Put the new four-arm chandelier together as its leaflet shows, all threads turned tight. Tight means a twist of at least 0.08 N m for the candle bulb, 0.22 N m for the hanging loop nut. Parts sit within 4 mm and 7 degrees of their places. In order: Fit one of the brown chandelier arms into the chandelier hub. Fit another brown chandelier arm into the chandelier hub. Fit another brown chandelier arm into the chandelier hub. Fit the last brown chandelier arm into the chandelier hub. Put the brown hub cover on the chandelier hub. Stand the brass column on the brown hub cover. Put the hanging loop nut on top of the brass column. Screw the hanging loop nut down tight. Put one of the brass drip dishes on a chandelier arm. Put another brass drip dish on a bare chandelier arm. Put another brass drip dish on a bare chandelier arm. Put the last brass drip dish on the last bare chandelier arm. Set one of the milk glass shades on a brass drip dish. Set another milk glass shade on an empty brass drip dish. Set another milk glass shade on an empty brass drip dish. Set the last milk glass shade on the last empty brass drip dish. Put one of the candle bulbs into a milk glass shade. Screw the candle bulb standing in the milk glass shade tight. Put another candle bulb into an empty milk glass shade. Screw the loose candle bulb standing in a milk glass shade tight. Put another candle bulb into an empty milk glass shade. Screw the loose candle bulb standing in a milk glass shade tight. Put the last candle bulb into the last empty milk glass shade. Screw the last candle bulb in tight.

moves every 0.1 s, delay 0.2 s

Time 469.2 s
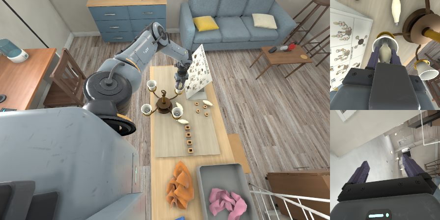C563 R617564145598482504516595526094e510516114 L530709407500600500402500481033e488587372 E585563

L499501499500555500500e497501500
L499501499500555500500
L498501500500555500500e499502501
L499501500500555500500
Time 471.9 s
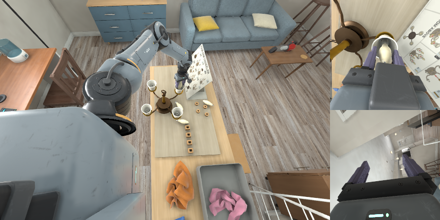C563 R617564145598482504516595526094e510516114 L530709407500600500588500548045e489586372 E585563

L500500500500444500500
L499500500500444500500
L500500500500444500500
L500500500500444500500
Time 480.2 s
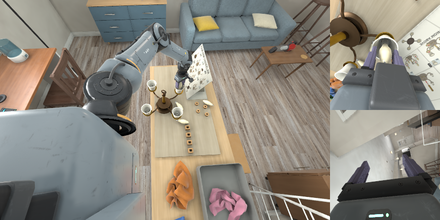C563 R617564145598482504516595526094e510516114 L530710407500600500576500566045e489588372 E585563

L501500500500444500500
L500500500500444500500
L499500500500443500500
L500500500500444500500
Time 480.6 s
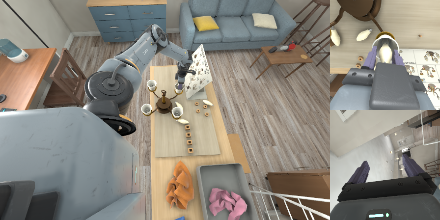C563 R617564145598482504516595526094e510516114 L531710407500600500500500600045e487589372 E585563

L500500500500444500500
L500500500500444500500
L500500500501444500500
L501500500501444500500
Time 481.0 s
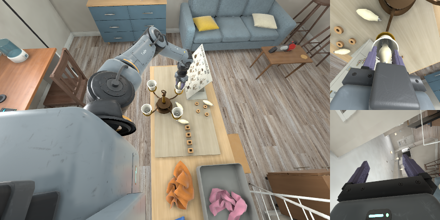C563 R618564145598482504516595526094e510516114 L530710407500600500424500565045e486591372 E585563

L500500499500444500500
L500500500500444500500
L500500500500444500500e500502499
L500500500500445500500
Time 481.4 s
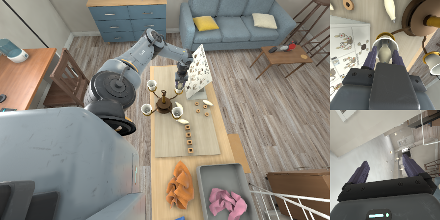C563 R617564145598482504516595526094e510516114 L530710407500600500401500484045e484593372 E585563

L500500500500444500500
L500501500500443500500
L500500500500444500500
L500500500500444500500
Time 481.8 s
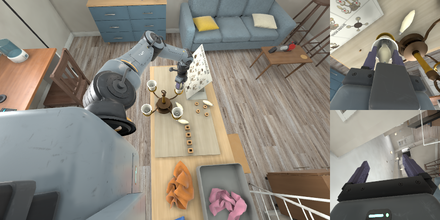C563 R617564145598482504516595526094e510517114 L530710407500600500447500415045e483595372 E585563

L500500500500444500500
L500500500500444500500
L500500500500444500500e498502499
L500500500500445500500
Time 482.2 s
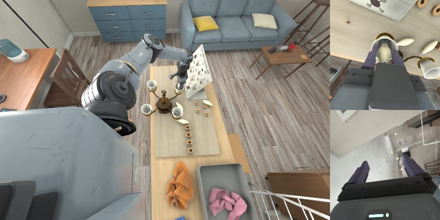C563 R617564145598482504516595526094e510517114 L530710407500600500530500405045e482598371 E585563

L501500500500444499500
L500500500500444500500
L499500500500459500500
L500500500500482500500
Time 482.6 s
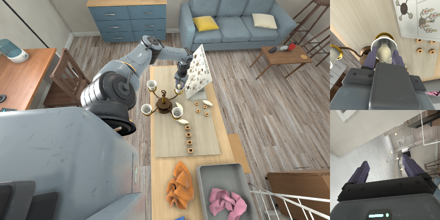C563 R618564145598482504516595526094e510516114 L531710407500600500592500461045e481599371 E585563

L499500500500496500500
hold
L500500500500500500496
hold
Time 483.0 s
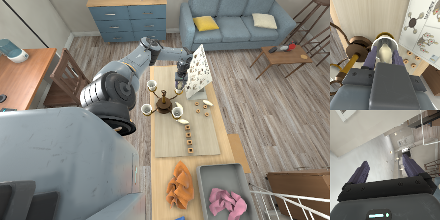C563 R617564145598482504516595526094e510516114 L530710407500600500600500497045e481601370 E585563

hold
hold
L500500500500501500496
hold
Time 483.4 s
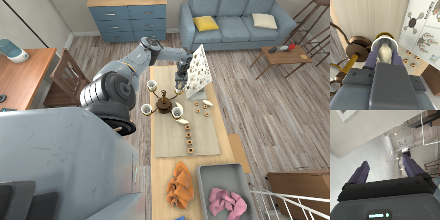C563 R617564145598482504516595526094e510516114 L530710407500600500600500497041e481601370 E585563

L501500500500500500496
hold
L500500500500500500496
hold
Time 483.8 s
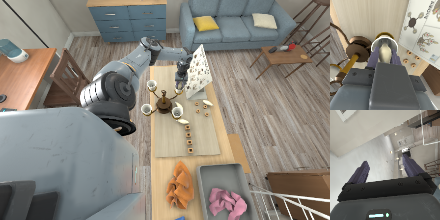C563 R617564145598482504516595526094e510516114 L530710407500600500600500497034e481601370 E585563

L500499500500500500496
L500500500500515500500
L500500500500538500500
L500500500500552500500
L500500501500556500500
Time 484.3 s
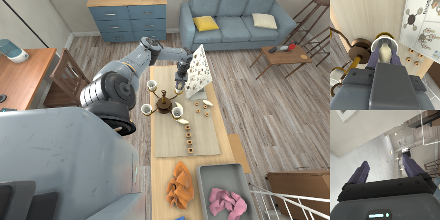C563 R617564145598482504516595526094e510516114 L530710407500600500598500480033e481600370 E585563

L500500501500556500500
L501500501501556500500e503492502
L501500500501556500500
L500500500501556500500
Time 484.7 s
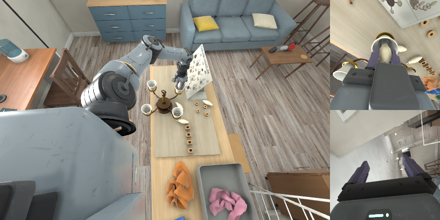C563 R617564145598482504516595526094e510516114 L530711407500600499549500413033e482599371 E585563

L500500501501556500500
L500500501500556500500
L500500501501556500500
L500500500501556500500
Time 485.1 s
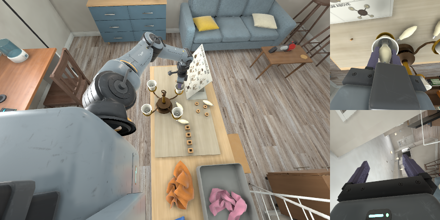C563 R617564145598482504516595526094e510516114 L530710407500600499466499406033e483596372 E585563

L500500500501556500500
L500500500500556500500
L500501500500557500500e504493500
L500501500500557500500
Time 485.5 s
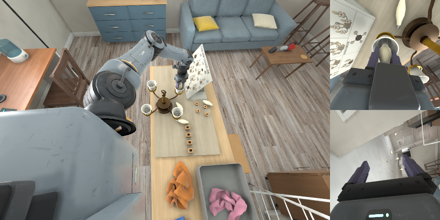C563 R617564145598482504516595526094e510516114 L530710407500600500407500464033e484594372 E585563

L499501499500556499500
L499501499500556499500
L499501500500556500500
L499501499500556500500
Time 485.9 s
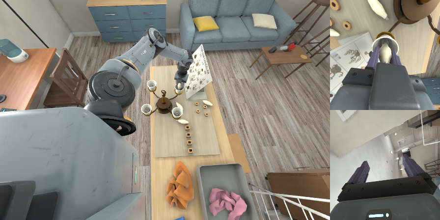C563 R618564145598482504516595526094e510516114 L531711407500600500412500547033e486592372 E585563

L499501499500556500500
L498501500501556500500
L499501500501556500500
L499501500500556501500
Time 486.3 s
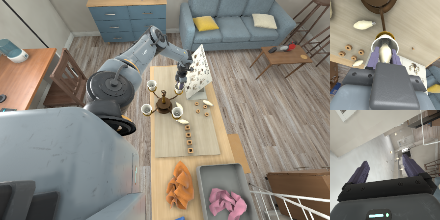C563 R618564145598482504516595526094e510516114 L531711407500600500479500598033e487591372 E585563

L499501500500556501500e507493498
L499501500501556500500
L499500500501556500500
L500501500501556500500
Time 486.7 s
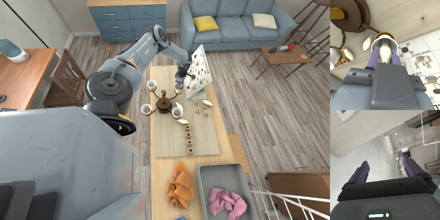C563 R618564145598482504516595526094e510516114 L530711407500600500560500580033e489589372 E585563

L500501500500541500500
L500500500500518500500
L500500500
hold
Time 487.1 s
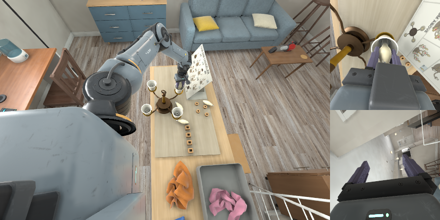C563 R617564145598482504516595526094e510516114 L530711407500600500597500524033e491587372 E585563

L500500500500500500512
hold
hold
hold
hold
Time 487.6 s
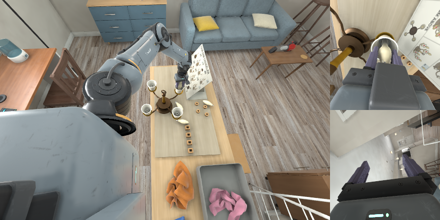C563 R617564145598482504516595526094e510516114 L530711407500600500597500523045e491587372 E585563

L500500500500485500500
L500500500500462500500
L500500500500448500500
L500500500500445500500
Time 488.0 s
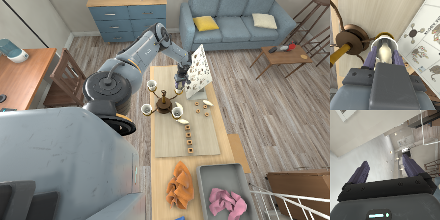C563 R617564145598482504516595526094e510516114 L530711407500600500592500539045e490587372 E585563

L500500500500445500500
L500500500500445500500
L500500500501445500500
L500500500501445500500
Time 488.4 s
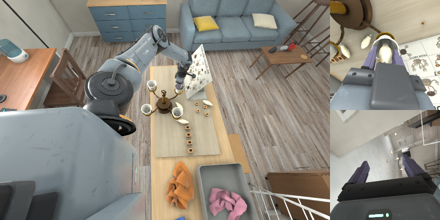C563 R617564145598482504516595526094e510516114 L530711407500600500532500595045e488589372 E585563

L500500500500444500500
L500500501500444500500e498502499
L500500500500445500500
L501500499500445499500
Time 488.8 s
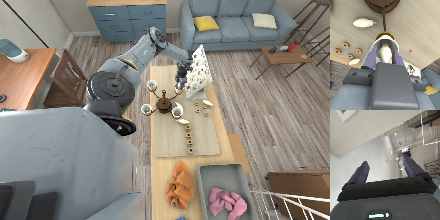C563 R617564145598482504516595526094e510516114 L530711407500600500450500586045e486591372 E585563

L500500500500445500500
L500500500500445500500
L501500500500444500500
L499500500500444500500
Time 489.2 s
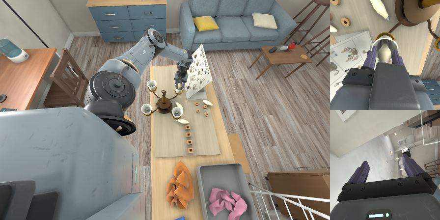C563 R617564145598482504516595526094e510516114 L531711407500600500402500520045e485593372 E585563

L500500500500444500500
L500500500500445500500
L500500500500445500500e500502500
L500500500500445500500
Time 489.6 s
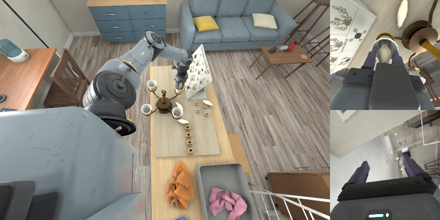C563 R617564145598482504516595526094e510516114 L530711407500600500421500439045e484595372 E585563

L501500500500445500500
L499500500500445500500
L500500500500459500500
L500500500500481500500
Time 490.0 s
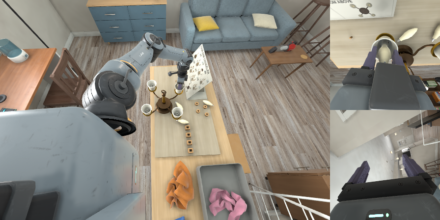C563 R617564145598482504516595526094e510516114 L531711407500600500493500400045e483597371 E585563

hold
hold
L500500500500501500497
hold
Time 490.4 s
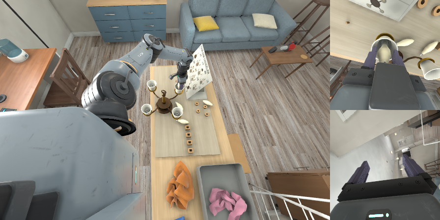C563 R617564145598482504516595526094e510516114 L530711407500600500520500402045e483598371 E585563

hold
hold
L500500500500500500497
hold
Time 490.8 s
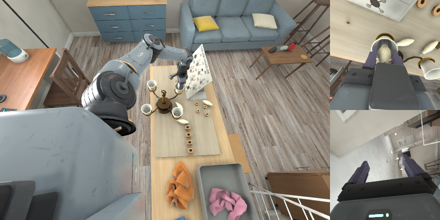C563 R617564145598482504516595526094e510516114 L530711407500600500520500402042e483597371 E585563

L500500500500500500497
hold
L500500500500500500497
hold
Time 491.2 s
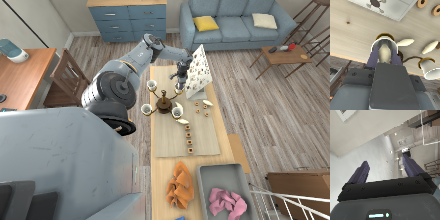C563 R617564145598482504516595526094e510516114 L530711407500600500520500402036e483598371 E585563

L500500499500500500497
hold
L500500500500500500497
L499500500499513500500
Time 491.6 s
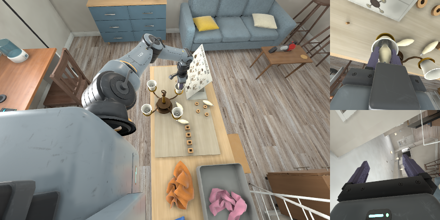C563 R617564145598482504516595526094e510516114 L531711407500600501520501402034e482597371 E585563

L499500500499534500500
L500501500500546500500
L500501500500549500497
L499500500500550500500
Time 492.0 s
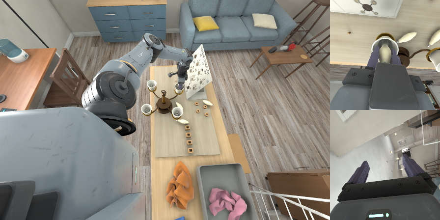C563 R617564145598482504516595526094e510516114 L530711407500600500486500401033e483597371 E585563

L499500500501550500500
L499500500501550500500
L499500501500550500500e504493501
L499501501500551500500
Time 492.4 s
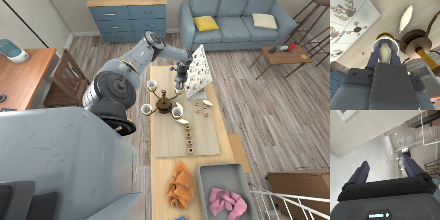C563 R618564145598482504516595526094e510516114 L530711407500600500422500437034e484596371 E585563

L499501500500551501500
L498501499500550501500
L498502499500550500500
L496501500500551501500
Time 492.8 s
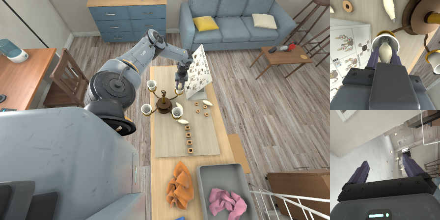C563 R618564145598482504516595526094e510516114 L531711408500600500400500509034e485593372 E585563

L496501499500551501500
L497501500500537501500
L498501501501517500500
hold
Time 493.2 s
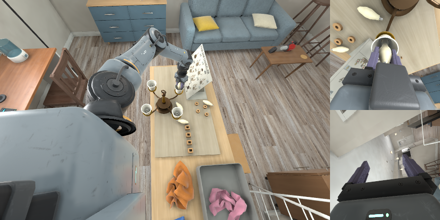C563 R618564145598482504516595526094e510516114 L531711408500600500432500573034e486592372 E585563

L498501500500501501500
hold
L498500500500500501512
hold
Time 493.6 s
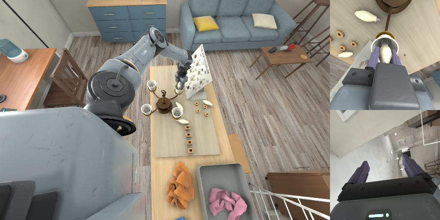C563 R618564145598482504516595526094e510516114 L531711408500600500438500579033e486592372 E585563

hold
hold
hold
L501500500
hold
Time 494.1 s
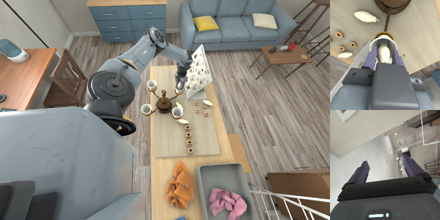C563 R617564145598482504516595526094e510516114 L530711408500600500438500579045e486592372 E585563

hold
L500500500500500500497
hold
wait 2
L500500500500500500497
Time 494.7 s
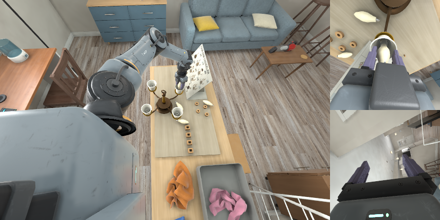C563 R617564145598482504516595526094e510516114 L530711408500600500438500579045e486592372 E585563

hold
L500500500500500500497
hold
L500500500500500500497
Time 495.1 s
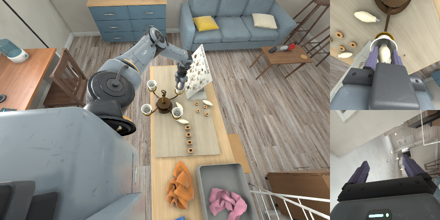C563 R617564145598482504516595526094e510516114 L530711408500600500438500579040e486592372 E585563

hold
L499500501500500500497
hold
L500500500500500500497
L499500501
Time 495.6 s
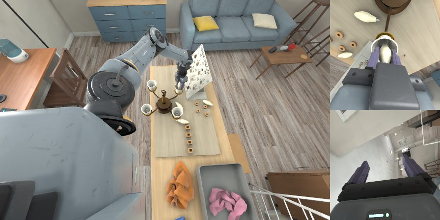C563 R617564145598482504516595526094e510516114 L530711408500600500438500579034e486592372 E585563

L499500501500500500497
L499500502
hold
L499500501
hold
L499500501500501500512
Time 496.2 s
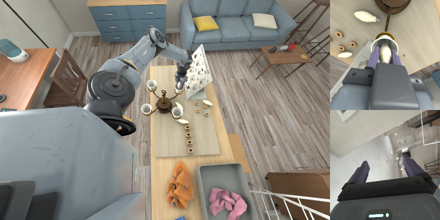C563 R618564145598482504516595526094e510516114 L530711408500600500438500578033e486592372 E585563

hold
hold
hold
hold
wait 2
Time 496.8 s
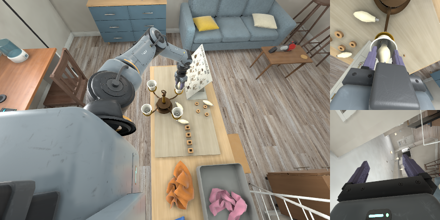C563 R617564145598482504516595526094e510516114 L530711408500600500438500579045e486592372 E585563

L501497499
L501484498
L501470496500498500500
L501462484500492500500
L503466469500483500500
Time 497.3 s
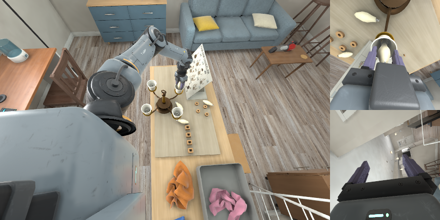C563 R617564145598482504516595526094e510516114 L530708408500600500438500579045e485590373 E585563

L504486464500471500500
L504507465500460501500
L503520471500455501500
L503525477500454500500e511508497
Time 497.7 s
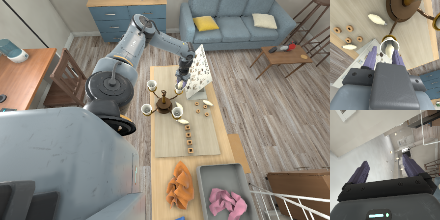C563 R617564145598482504516595526094e510516114 L531695397500600501420500560045e475582376 E585563

L502528481501454500500
L503529483501455500500
L501533484500458500500
L501535486501462499500
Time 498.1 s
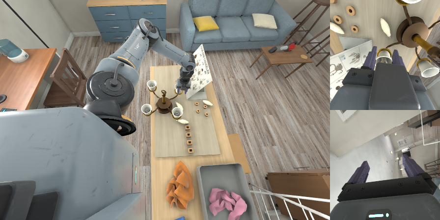C563 R617564145598482504516595526094e510516114 L533706386499600501400499495045e480586374 E585563

L501537488501474499500
L501537491500487500500
L501533495500495500500
L500525498
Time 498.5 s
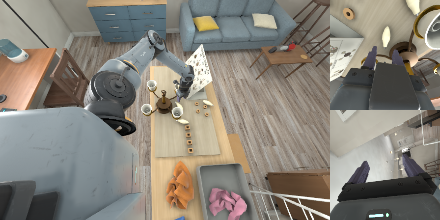C563 R617564145598482504516595526094e510517114 L533721380499600502417500444045e485595371 E585563

L499514499
hold
hold
hold
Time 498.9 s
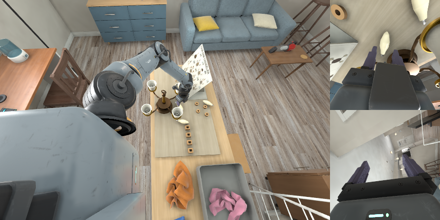C563 R617564145598482504516595526094e510517114 L533733378499600501420500440045e490603367 E585563

L501514501
L501528501
L500534498e515525481
L499532500500499500500e515525480
